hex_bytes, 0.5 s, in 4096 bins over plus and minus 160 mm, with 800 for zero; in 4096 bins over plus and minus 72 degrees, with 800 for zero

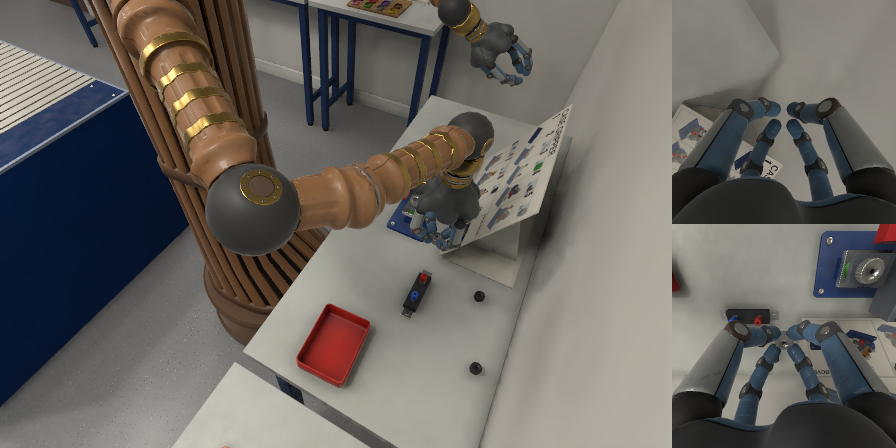R 232 712 543, 0 100 0, 96 0 26, 22, tips 0 -21 178, 21 0 178, 0 21 179, -21 0 178. L 531 607 1055, 79 60 -8, 32 -29 90, 19, tips 0 19 179, 20 0 179, 0 -19 179, -19 0 179. Base. Camera 845, 0 78 63, 100 0 0

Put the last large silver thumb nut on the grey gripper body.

D4092A606800800800F6A800800800800800800800800800800800800802804801800800800E6B800800800800800800800800800800800800800800800
